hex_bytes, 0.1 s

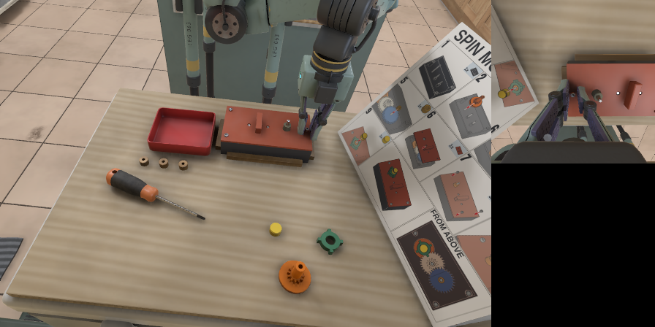R 162 436 460, 0 100 0, -100 0 9, 14. Base. Camera 516, 5 78 63, 100 -7 0

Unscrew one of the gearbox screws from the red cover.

7FB8057FE7FD80180EE22800800800
